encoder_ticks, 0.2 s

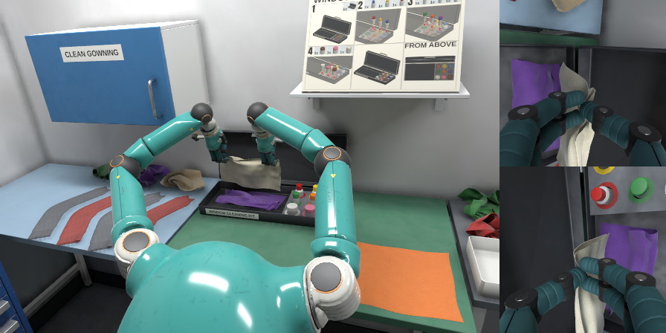R joints 149 31 -79 59 86 -90 -119, 664 50 178, 49 1 -87, -87 1 -49, 0, tips 0 -5 143, 12 5 145, -12 5 145. L joints 136 73 -68 86 -95 90 43, 668 240 175, 50 -1 -87, 87 -1 50, 0, tips 0 6 143, 12 -6 145, -12 -6 145. Torso joints 266. Base. Camera -465 -302 698, 85 33 -42, 33 -94 -8
3749,2398,1147,2718,3026,1026,690,0,0,-5,143,12,5,145,-12,5,145,3590,2875,1275,3023,971,3076,2536,0,0,6,143,12,-6,145,-12,-6,145,266,0,0,2048

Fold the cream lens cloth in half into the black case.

3745,2396,1145,2712,3017,1035,686,0,0,9,135,12,-7,139,-12,-7,139,3588,2868,1273,3009,964,3069,2529,1,0,-8,135,12,5,140,-12,6,139,266,0,0,2048
